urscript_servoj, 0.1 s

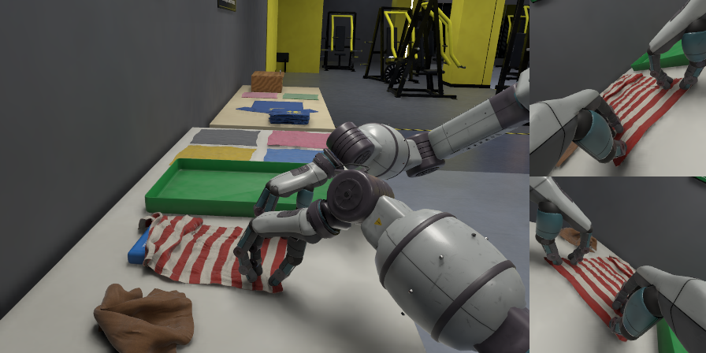R joints 64 40 -49 117 22 -67 44, 730 -85 26, 24 7 -97, 93 27 25, 17, tips 21 39 153, 30 76 155, 6 76 155. L joints 58 38 -40 115 27 -66 31, 744 107 27, 23 -8 -97, -91 33 -25, 17, tips 22 -39 154, 30 -76 155, 6 -77 154. Torso joints 453. Base. Camera 701 849 465, 6 -95 -32, -100 -7 2
servoj([1.1087, 0.7000, -0.8612, 2.0423, 0.3874, -1.1750, 0.7621]) # right
rq_move(218) # right
set_thumb([0.021, 0.039, 0.153]) # right
set_index([0.030, 0.076, 0.155]) # right
set_middle([0.006, 0.076, 0.155]) # right
servoj([1.0172, 0.6607, -0.6957, 2.0019, 0.4704, -1.1452, 0.5420]) # left
rq_move(218) # left
set_thumb([0.022, -0.039, 0.154]) # left
set_index([0.030, -0.076, 0.155]) # left
set_middle([0.006, -0.077, 0.154]) # left
set_torso([0.453])
set_base([0.000, 0.000, 0.0000])

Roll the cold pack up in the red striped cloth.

servoj([1.0915, 0.7160, -0.8574, 2.0623, 0.3827, -1.1730, 0.7674]) # right
rq_move(205) # right
set_thumb([0.020, 0.032, 0.154]) # right
set_middle([0.005, 0.077, 0.154]) # right
servoj([1.0010, 0.6645, -0.6960, 2.0230, 0.4575, -1.1516, 0.5524]) # left
rq_move(205) # left
set_thumb([0.023, -0.033, 0.155]) # left
set_middle([0.006, -0.076, 0.155]) # left
set_base([0.000, 0.000, 0.0004])
